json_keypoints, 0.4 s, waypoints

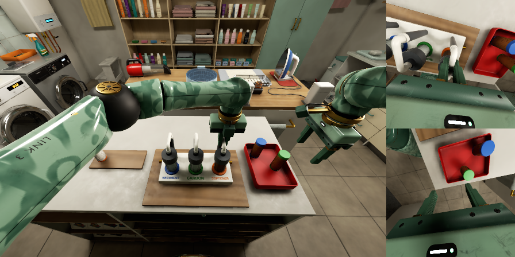R 394 -354 231, 0 0 -100, 100 -1 0, 68. L 468 -108 174, 0 0 -100, -1 -100 0, 11. Base. Head 0 45. Camera 125 0 589, 71 1 -71, 1 -100 0
{"right": {"points": [394.0, -353.8, 351.0, 349.7, -353.3, 231.1, 438.1, -353.8, 231.0]}, "left": {"points": [467.7, -108.1, 294.4, 468.1, -123.8, 174.4, 468.4, -92.7, 174.4]}, "base": [0.0, 0.0, 0.000], "head": [0.007, 0.786]}

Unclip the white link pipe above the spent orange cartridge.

{"right": {"points": [393.7, -352.8, 350.9, 349.4, -352.3, 230.9, 437.8, -352.8, 230.8]}, "left": {"points": [467.7, -106.9, 339.7, 468.1, -117.1, 219.7, 468.3, -96.8, 219.7]}, "head": [0.005, 0.786]}
